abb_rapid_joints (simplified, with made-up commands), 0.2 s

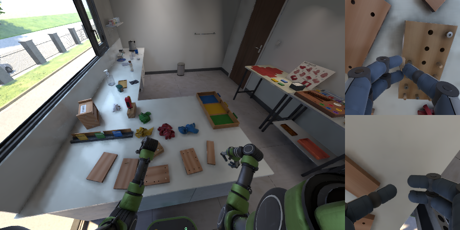R joints 40 3 104 37 -95 112, 434 -437 904, -3 -1 -100, -82 -58 3, 14, tips 0 -16 130, 12 15 130, -12 14 130. L joints -19 8 100 -29 -78 -134, 553 112 921, 3 0 -100, 88 47 3, 0, tips 0 8 145, 12 -9 147, -12 -5 145. Torso joints 699. Base. Head -6 43. Camera 115 -10 1710, 72 -7 -69, -10 -99 0
T_ROB_R: MoveAbsJ [40.2,2.7,104.1,37.2,-94.8,111.9], v10, fine, tool0;
T_ROB_R: g_MoveTo 13.5;
T_ROB_R: Set_thumb [0.0,-16.0,129.5];
T_ROB_R: Set_index [11.5,14.9,130.4];
T_ROB_R: Set_middle [-11.5,14.4,130.5];
T_ROB_L: MoveAbsJ [-19.3,7.7,100.0,-29.4,-77.8,-133.6], v10, fine, tool0;
T_ROB_L: g_MoveTo 0.0;
T_ROB_L: Set_thumb [0.0,8.2,145.0];
T_ROB_L: Set_index [11.5,-8.9,147.2];
T_ROB_L: Set_middle [-11.5,-4.6,144.8];
Set_torso [699.1];
Set_base [0.0,0.0,0.0];
Set_head [-5.9,43.3];

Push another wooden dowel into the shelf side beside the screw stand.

T_ROB_R: MoveAbsJ [40.2,2.7,104.0,37.1,-94.7,111.9], v10, fine, tool0;
T_ROB_R: g_MoveTo 13.6;
T_ROB_R: Set_index [11.5,15.5,130.9];
T_ROB_R: Set_middle [-11.5,13.9,129.9];
T_ROB_L: MoveAbsJ [-20.0,6.4,101.6,-29.6,-78.5,-133.2], v60, fine, tool0;
T_ROB_L: Set_thumb [0.0,4.6,143.0];
T_ROB_L: Set_index [11.5,-2.1,144.7];
T_ROB_L: Set_middle [-11.5,-4.3,144.7];
